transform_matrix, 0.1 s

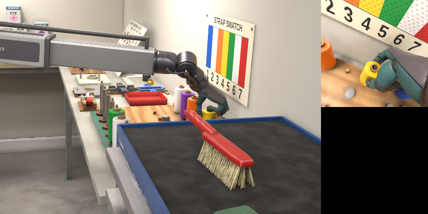R 920 -135 106, 3 27 -96, 100 -9 0, 47, tips 15 15 122, 24 77 123, 6 76 123, -8 30 74, -17 31 65. Base. Camera 332 -1589 589, 26 92 -28, 96 -26 4
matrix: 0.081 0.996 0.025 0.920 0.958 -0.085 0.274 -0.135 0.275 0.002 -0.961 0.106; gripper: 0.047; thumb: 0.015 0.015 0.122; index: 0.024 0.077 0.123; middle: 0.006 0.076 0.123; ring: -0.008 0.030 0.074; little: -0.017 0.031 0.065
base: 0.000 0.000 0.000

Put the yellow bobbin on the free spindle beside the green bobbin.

matrix: 0.081 0.996 0.026 0.920 0.958 -0.085 0.274 -0.135 0.276 0.002 -0.961 0.125; gripper: 0.032; thumb: 0.016 0.039 0.117; index: 0.023 0.064 0.122; middle: 0.006 0.064 0.120; ring: -0.008 0.030 0.071; little: -0.016 0.031 0.061
